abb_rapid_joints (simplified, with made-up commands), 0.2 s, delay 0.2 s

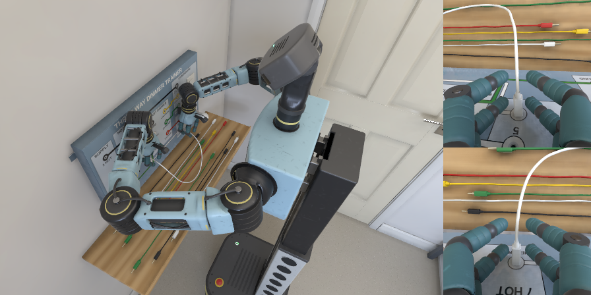R joints 72 48 -86 100 72 -81 -38, 489 -208 154, 7 -4 -100, -2 100 -4, 20, tips 19 -18 131, 19 18 131, -19 18 131, -19 -18 131. L joints 78 29 -81 95 79 -85 -28, 494 53 230, 7 -14 -99, 4 99 -14, 19, tips 19 18 131, 19 -18 131, -19 -19 131, -19 18 131. Torso joints 797. Base. Camera 2 545 1016, 26 -62 -74, -90 -43 5
T_ROB_R: MoveAbsJ [71.7,48.0,-86.3,99.8,71.6,-81.4,-38.0], v10, fine, tool0;
T_ROB_R: g_MoveTo 19.6;
T_ROB_R: Set_thumb [18.8,-18.1,130.9];
T_ROB_R: Set_index [18.6,17.7,131.0];
T_ROB_R: Set_middle [-18.6,18.1,131.1];
T_ROB_R: Set_ring [-18.6,-18.4,131.2];
T_ROB_L: MoveAbsJ [77.5,29.2,-81.0,94.7,79.3,-84.6,-28.0], v10, fine, tool0;
T_ROB_L: g_MoveTo 19.4;
T_ROB_L: Set_thumb [18.7,17.8,130.8];
T_ROB_L: Set_index [18.6,-17.8,130.9];
T_ROB_L: Set_middle [-18.6,-18.6,130.7];
T_ROB_L: Set_ring [-18.6,18.1,130.8];
Set_torso [797.2];
Set_base [0.0,0.0,0.0];

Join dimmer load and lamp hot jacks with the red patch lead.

T_ROB_R: MoveAbsJ [73.0,49.7,-85.3,103.2,72.8,-83.7,-36.4], v80, fine, tool0;
T_ROB_R: g_MoveTo 19.8;
T_ROB_R: Set_thumb [18.8,-17.8,131.2];
T_ROB_R: Set_index [18.6,17.7,130.9];
T_ROB_R: Set_middle [-18.6,17.8,131.1];
T_ROB_R: Set_ring [-18.6,-18.2,131.2];
T_ROB_L: MoveAbsJ [78.8,30.4,-79.8,97.3,80.6,-86.6,-26.2], v60, fine, tool0;
T_ROB_L: Set_thumb [18.7,17.6,130.9];
T_ROB_L: Set_index [18.6,-18.0,131.2];
T_ROB_L: Set_ring [-18.6,18.3,130.8];
Set_base [0.1,0.0,0.0];
